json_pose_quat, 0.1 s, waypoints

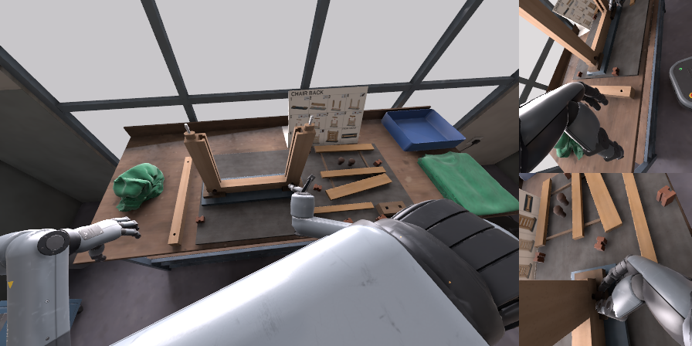R 410 -327 70, 87 2 -50, -38 -63 -68, 7, tips 16 29 124, 25 59 125, 6 45 64, -14 43 56. L 407 317 176, 3 22 -97, -48 86 18, 80, tips 17 1 123, 28 -94 125, 6 -95 125, -17 -95 121. Base. Head -24 55. Camera 116 -29 743, 52 -23 -82, -41 -91 0
{"right": {"position": [0.410, -0.327, 0.070], "rotation": [0.222, -0.785, 0.366, -0.448], "gripper": 0.007, "thumb": [0.016, 0.029, 0.124], "index": [0.025, 0.059, 0.125], "middle": [0.006, 0.045, 0.064], "ring": [-0.014, 0.043, 0.056]}, "left": {"position": [0.407, 0.317, 0.176], "rotation": [0.044, -0.242, 0.963, 0.105], "gripper": 0.080, "thumb": [0.017, 0.001, 0.123], "index": [0.028, -0.094, 0.125], "middle": [0.006, -0.095, 0.125], "ring": [-0.017, -0.095, 0.121]}, "base": [0.000, 0.000, 0.000], "head": [-0.418, 0.960]}

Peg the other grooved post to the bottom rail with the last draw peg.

{"right": {"position": [0.410, -0.327, 0.069], "gripper": 0.012, "thumb": [0.017, 0.024, 0.124], "index": [0.026, 0.066, 0.125], "middle": [0.006, 0.044, 0.066], "ring": [-0.013, 0.042, 0.057]}, "head": [-0.411, 0.956]}
